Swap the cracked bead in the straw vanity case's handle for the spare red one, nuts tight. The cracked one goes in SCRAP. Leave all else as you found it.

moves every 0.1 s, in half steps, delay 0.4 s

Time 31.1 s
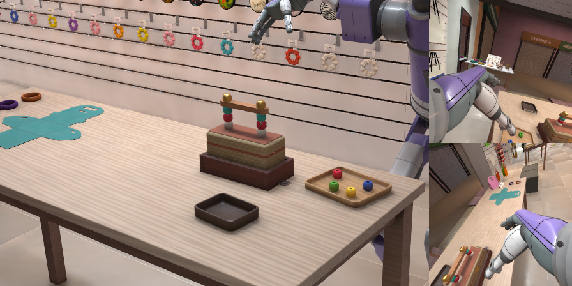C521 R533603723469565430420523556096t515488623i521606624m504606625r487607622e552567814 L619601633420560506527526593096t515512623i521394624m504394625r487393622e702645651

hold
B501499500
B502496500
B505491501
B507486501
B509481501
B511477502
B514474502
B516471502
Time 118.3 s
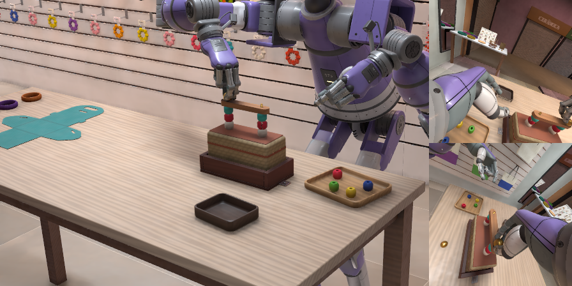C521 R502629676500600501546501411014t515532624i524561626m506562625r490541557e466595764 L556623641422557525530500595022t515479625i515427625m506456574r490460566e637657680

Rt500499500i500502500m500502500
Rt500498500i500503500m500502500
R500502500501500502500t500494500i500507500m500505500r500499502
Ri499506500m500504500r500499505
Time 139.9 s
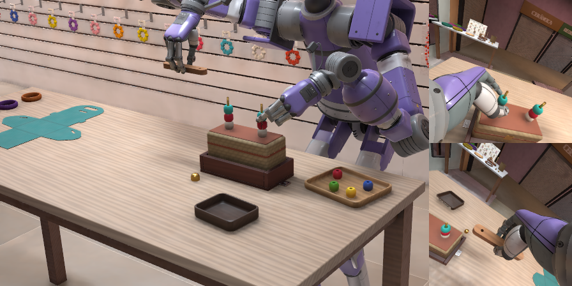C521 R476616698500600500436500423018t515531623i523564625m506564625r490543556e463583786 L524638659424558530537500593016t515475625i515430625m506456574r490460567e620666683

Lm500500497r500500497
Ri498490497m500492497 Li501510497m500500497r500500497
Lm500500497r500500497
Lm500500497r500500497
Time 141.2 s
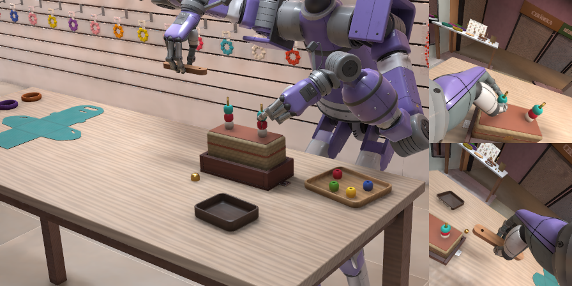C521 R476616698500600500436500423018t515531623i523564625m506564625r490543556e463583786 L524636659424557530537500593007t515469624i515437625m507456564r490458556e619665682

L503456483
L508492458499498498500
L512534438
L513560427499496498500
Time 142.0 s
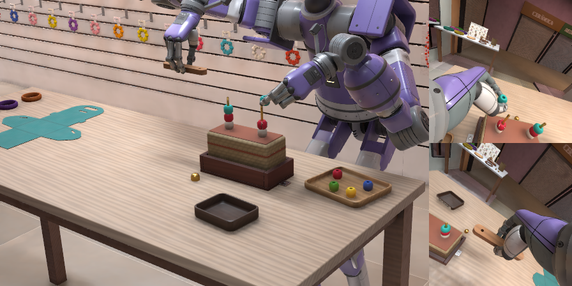C521 R476616698500600500436500423018t515531623i523564625m506564625r490543556e463583786 L526629647424559529536499593008t515469624i515437625m507455563r490457556e617658675

L505602471
L504600480498496496500
L504594485498496496500
L502580490
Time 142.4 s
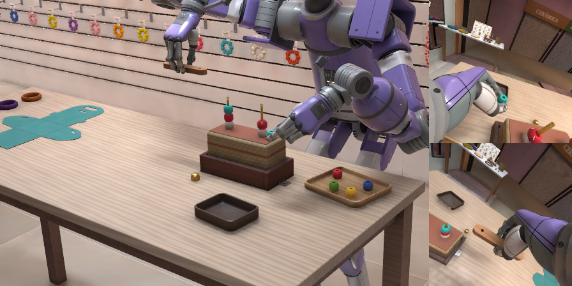C521 R476616698500600500436500423018t515531623i523564625m506564625r490543556e463583786 L528645636425561527534500594008t515469624i515437625m507455563r490457556e621662679

L501560493499498498500
L500546496
L500540500t500492498i501508498
L500522500t500497499i500503499
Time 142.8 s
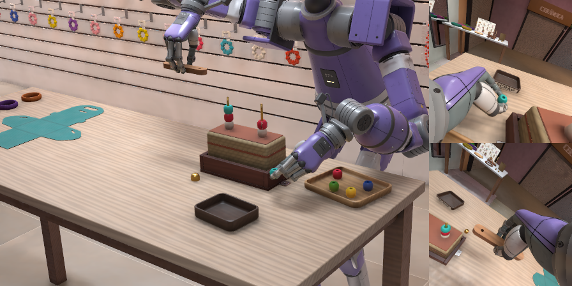C521 R476616698500600500436500423018t515531623i523564625m506564625r490543556e463583786 L529668631426563524531500595008t515469624i515437625m507455563r490457556e625669688

Lt500501500i500499500
Lt500501500i500499500
Lt500502500i500498500
L500500500t500502500i500498500
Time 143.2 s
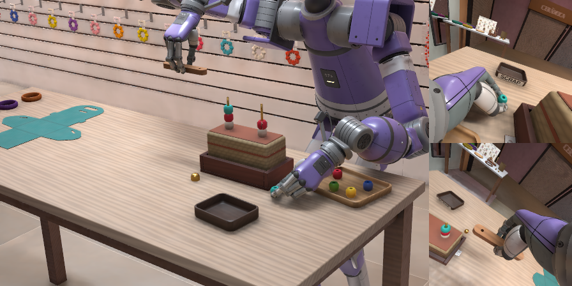C521 R476616698500600500436500423018t515531623i523564625m506564625r490543556e463583786 L529676631426563524531500595008t515469624i515436625m507455563r490457556e625671690

Lt500506500i500495500m500500502r500501501
Lt500507500i500495500m500501506r500501505
Rt500517495m500492498 Li500496500m500502507r500501505
Lt500504500i500497500m500501507r500501505
Lm500500505r500501505
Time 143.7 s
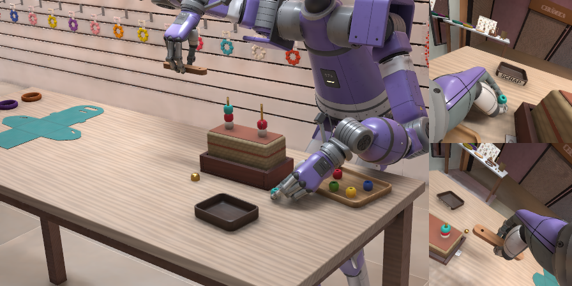C521 R476616698500600500436500423018t515531623i523564625m506564625r490543556e463583786 L529676631426563523531500595012t515472624i515433625m507455563r490457556e625671690

Lm500500504r500501504
Rt502518494 Lr500501503
hold
hold
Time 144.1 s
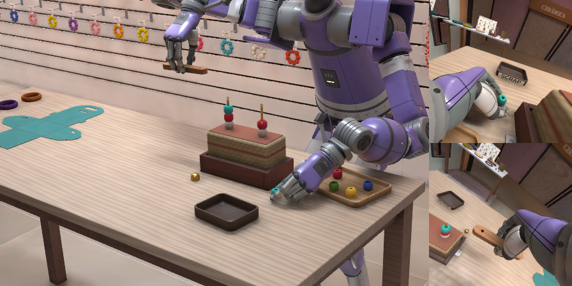C521 R476616698500600500436500423018t513531624i523563625m507564626r490543556e463583786 L529676631426563524531500595021t515478624i515428625m507457571r490459562e625671690

L503476501
L506452499
R500500500 L506438499
L504428504501500502500
Rt503518494 L504416516502502504500
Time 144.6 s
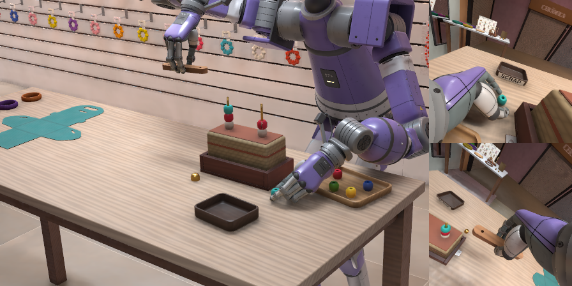C521 R476616698500600500436500423018t513531624i523563625m507564626r490543556e463583786 L529676631426563524531500595022t515479624i515427625m507457574r490460566e625670690

L502412530503506505500
L499420552503508505500
L498428568503506505500
L496442578503506505500
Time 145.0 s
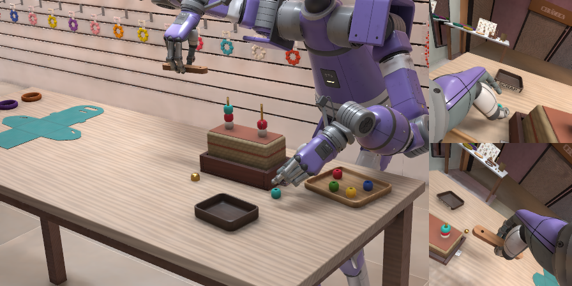C521 R476616698500600500436500423018t513531624i523563625m507564626r490543556e463583786 L530661631426562524530500595022t515479624i515427625m507457574r490460566e625667685

L497452580
L498464568502504504500
L497476548
L497488526
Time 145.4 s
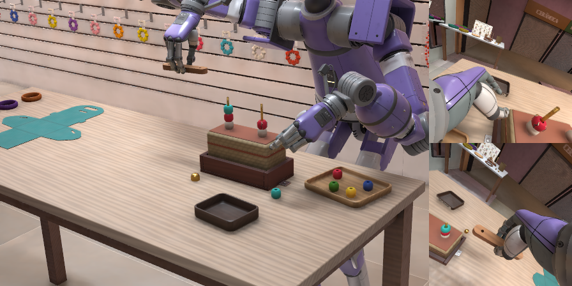C521 R476616698500600500436500423018t514531624i523563625m507564626r490543556e463583786 L530645643424559528534500594022t515479624i515427625m507457574r490460566e625665683

hold
hold
Rt504518494m499491496
L498502501
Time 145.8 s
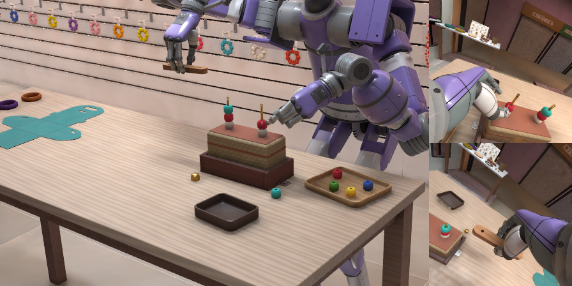C521 R476616698500600500436500423018t514531624i523563625m507564626r490543556e463583786 L529638656424557529536500593022t515479624i515427625m507457574r490460566e624665684

L488514504
L478526509t500498500i500502500
L473528509
L476524510t501494499i501506499m500499498r500500498
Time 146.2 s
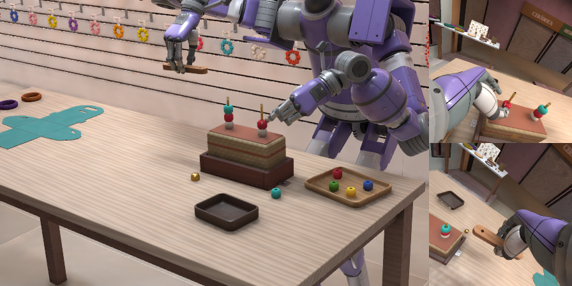C521 R476616698500600500436500423018t515531624i523563625m506564625r490543556e463583786 L529638657424557530536500593022t515479624i515427625m507457574r490460566e624665684

L487514506t500501500i500499500m500499500r500499500
L496504502t500497500i500503500
Lt500501501i499499501r500500501
Lt500498500i500503500
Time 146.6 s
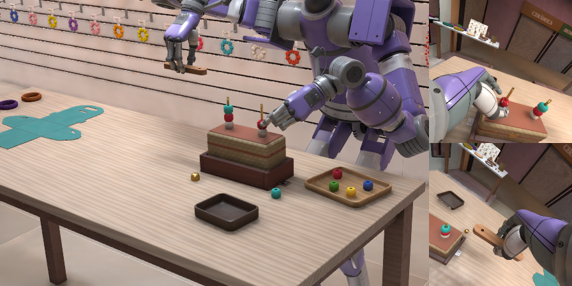C521 R476616698500600500436500423018t515531624i523563625m506563625r490543556e463583786 L524642658424557530537500593020t515477624i515429625m507457574r490460566e621668686

Lt500500501i500501500
Rt501518494m500493498 Lt500494500i500507500
Lt500489500i500510500
Lt500496499i500504499
Lt501492498i501507498m500500498r500500497
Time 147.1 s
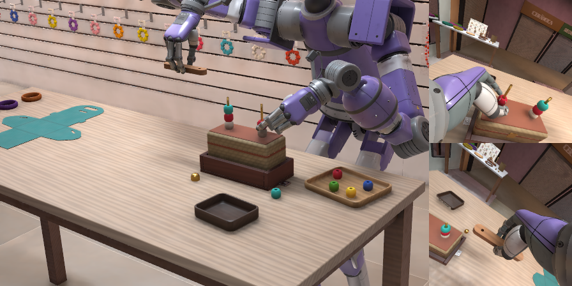C521 R476616698500600500436500423018t515531624i523563625m506563625r490543556e463583786 L523643659424557530536500593017t515475624i515431625m507456574r490460566e621668686

Lt501490497i502511497m500500497
Li502510497m500500497r500500497
Lt501489497i502510497m500500497r500500497
Li501510497m500500497
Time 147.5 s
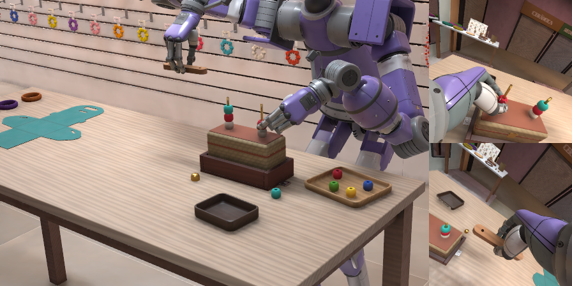C521 R476616698500600500436500423018t514531624i523563625m506564625r490543556e463583786 L523643659424557530536500593009t515470624i515436625m507456573r490460565e621668686

Lm500500497r500500497
Lm500500497r500499497
hold
Rm500492497 L500496500m500500497r500499498
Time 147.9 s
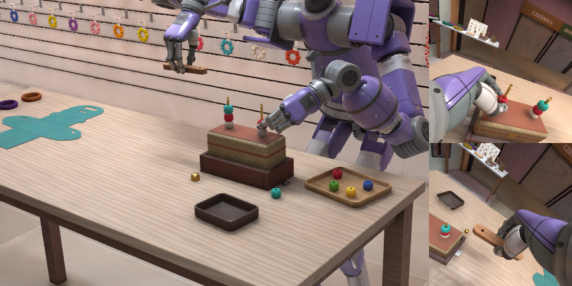C521 R476616698500600500436500423018t514531624i523563625m506564625r490543556e463583786 L523643659424557530536500593008t515469624i516437625m507456569r490460561e621668686

L500478500
L500458500m500500497r500499498
L500444500
L500440500
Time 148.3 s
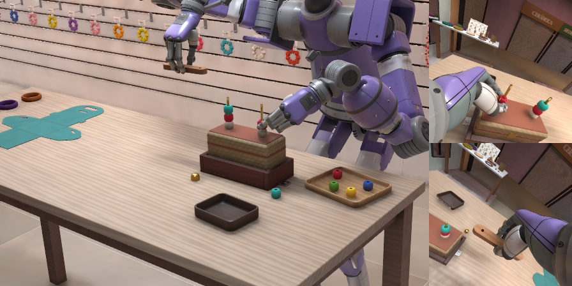C521 R476616698500600500436500423018t514531624i523563625m506564625r490543556e463583786 L523643659424557530536500593008t515469624i515437625m507456566r490459558e621668686

L500438500
L499444498
L491458487499500498500
L480480470498498496500
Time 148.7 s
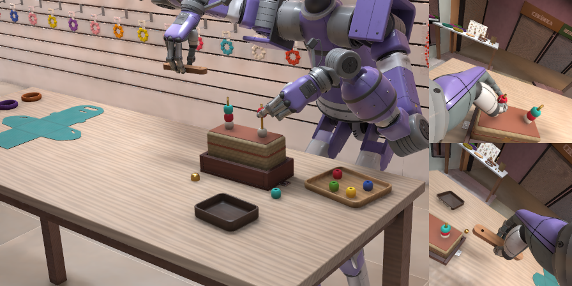C521 R476616698500600500436500423018t514531624i523563625m506564625r490543556e463583786 L523634659424557530536500593008t515469624i515437625m507456563r490458556e618665682

L469518451497494495500
L462548436496492493500
L458566429497490490500
L456570424497490490500
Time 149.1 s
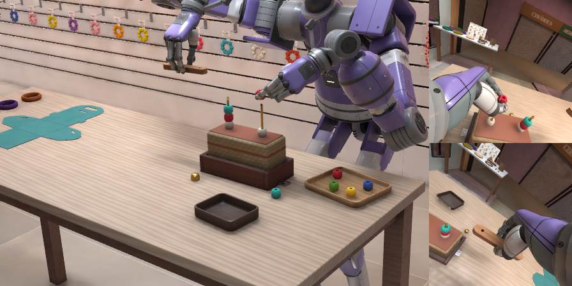C521 R476616698500600500436500423018t514531624i523563625m506564625r490543556e463583786 L522624656424559529536500593008t515469624i515437625m507456563r490458556e611657674

L454570425496490491500
L456568426496490491500
L454570425497490490500
L456568426496488491500
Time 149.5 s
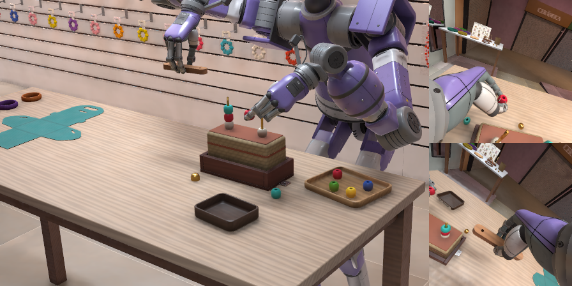C521 R476616698500600500436500423018t514531624i523563625m506564625r490543556e463583786 L514634643427563524531499595008t515469624i515437625m507456563r490458556e608657674

L455570426496488491500
L456568428496490491500
L464560442496492491500
L474554457496492493500
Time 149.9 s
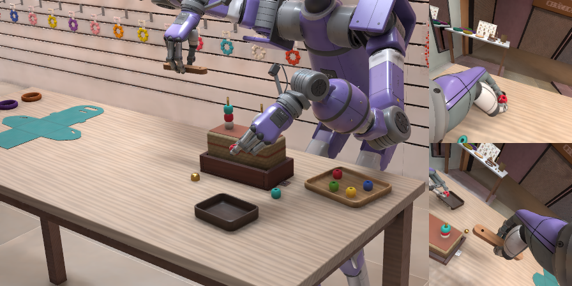C521 R476616698500600500436500423018t514531624i523563625m506564625r490543556e463583786 L503651625430569518524499597008t515469624i515437625m507456563r490458556e599656674

L485548474
L494548487
L500546496
L500540500t501492498i501508498m500499500r500499500
